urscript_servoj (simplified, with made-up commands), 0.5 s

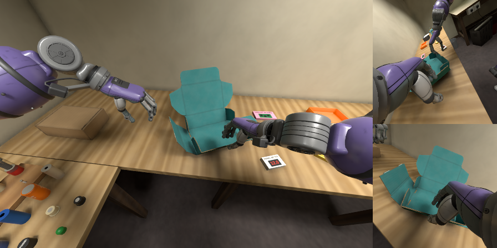R joints 89 73 -79 137 42 -53 71, 432 -152 109, 5 27 -96, 98 17 10, 30, tips 15 24 125, 21 69 126, 4 69 125, -12 70 122. L joints 101 60 -68 106 113 -69 -41, 462 149 193, 1 -9 -100, -12 99 -9, 44, tips 15 -17 124, 21 -76 125, 4 -76 125, -12 -77 121. Torso joints 440. Base. Head 0 46. Camera 163 0 475, 69 0 -72, 0 -100 0
right: servoj([1.5620, 1.2708, -1.3824, 2.3975, 0.7367, -0.9259, 1.2411])
right: rq_move(176)
right: set_thumb([0.015, 0.024, 0.125])
right: set_index([0.021, 0.069, 0.126])
right: set_middle([0.004, 0.069, 0.125])
right: set_ring([-0.012, 0.070, 0.122])
left: servoj([1.7672, 1.0410, -1.1884, 1.8426, 1.9727, -1.1991, -0.7168])
left: rq_move(137)
left: set_thumb([0.015, -0.017, 0.124])
left: set_index([0.021, -0.076, 0.125])
left: set_middle([0.004, -0.076, 0.125])
left: set_ring([-0.012, -0.077, 0.121])
set_torso([0.440])
set_base([0.000, 0.000, 0.0000])
set_head([-0.0014, 0.8044])

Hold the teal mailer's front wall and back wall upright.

right: servoj([1.5694, 1.2270, -1.4086, 2.4415, 0.6399, -1.0633, 1.1421])
right: set_index([0.021, 0.070, 0.126])
left: set_middle([0.004, -0.077, 0.125])
set_base([0.000, 0.000, -0.0001])
set_head([0.0002, 0.8038])
